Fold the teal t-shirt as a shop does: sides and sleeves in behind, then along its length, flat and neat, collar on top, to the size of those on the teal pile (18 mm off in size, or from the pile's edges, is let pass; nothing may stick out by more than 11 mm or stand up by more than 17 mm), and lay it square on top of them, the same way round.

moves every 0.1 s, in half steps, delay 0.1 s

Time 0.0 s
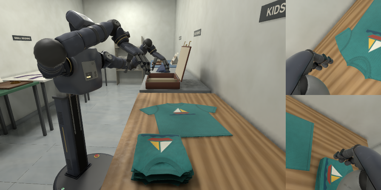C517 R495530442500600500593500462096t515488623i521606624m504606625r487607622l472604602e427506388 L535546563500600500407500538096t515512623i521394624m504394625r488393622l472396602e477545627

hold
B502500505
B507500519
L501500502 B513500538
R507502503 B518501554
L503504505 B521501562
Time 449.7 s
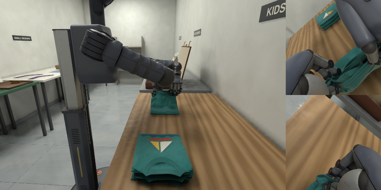C517 R523583534497599484516516597001t515534625i521551626m502549627r487547622l472549609e529535438 L556583527494599485517516597001t515460623i529446625m506443626r487451622l472449609e496530588

R500470484e519468481 L499476482
R499470482503498501500e512482481 L499474482503498501500
R497470480 L497474480
R498470478 L496474479
R498470478502498499500 L497474476502498499500
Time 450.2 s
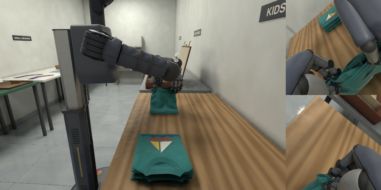C517 R523576530498599486515514598001t515535625i521551626m502549627r487547622l472549609e533530434 L556578523494599486515514598001t515460623i529446625m506443626r487451622l472449609e496528588

R497472476 L497474476e507484500
R498472473503498501500 L496474474504498500500
R498474471503498501500 L498474473
R497474469504498500500 L497476472503498501500
R496474467 L498476471504498500500
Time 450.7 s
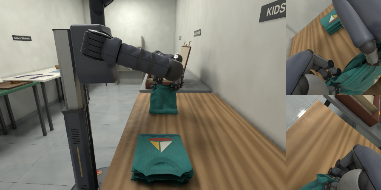C517 R522567522499599489513511599001t515535625i521551626m502549627r487547622l472549609e535527425 L555570515495599489513512598001t515460623i529446625m506443626r487451622l472449609e499524588

R495476465502498499500 L498476471
R495476465503498501500 L496476470503498498500
R496476467503498501500 L497476472
R496476467503498501500 L497476472503498501500
R497474469503498498500 L497476472504498500500
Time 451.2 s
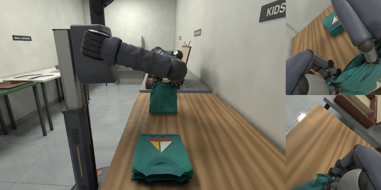C517 R521562514499600492511508599001t515535625i521551626m502549627r487547622l472549609e536526418 L554564508496600492512509599001t515460623i529446625m506443626r487451622l472449609e502522586

R496474470 L498476473504500500500
R497474472503500501500e498502473 L498476473503500501500
R497476472503500501500e497506472 L497478476503500501500
R496478474503498501500 L497478476503498498500
R496476474504498500500 L498478478503498498500
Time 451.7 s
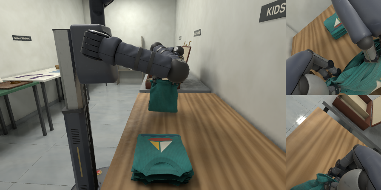C517 R521555506499600495510505599001t515535625i521551626m502549627r487547622l472549609e536525410 L554558502496600495511505599000t515460623i529446625m506443626r487451622l472449609e506519583

R497476476 L498478478503500501500
R498478478502500499500 L497480480503500501500e514482489
R498480478502500499500 L499482482
R497482480503500501500 L499482482503500498500
R499482482503500501500 L497482483
